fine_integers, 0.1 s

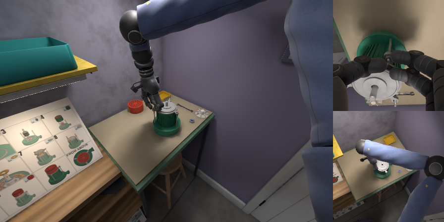R 676 -34 160, 2 -13 -99, 89 46 -4, 4, tips 0 -14 158, 15 12 160, -15 12 160. Base. Head -8 36. Camera 142 -16 534, 80 -12 -59, -15 -99 0
67573,-3429,15985,15793,26171,-1533,387,0,-1394,15844,1517,1248,16018,-1517,1237,15989,0,0,0,-1467,6325

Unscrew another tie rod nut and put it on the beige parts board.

67637,-3460,16012,15592,26304,-1519,0,0,-1513,15829,1517,747,16019,-1517,733,15991,16,4,3,-1451,6319
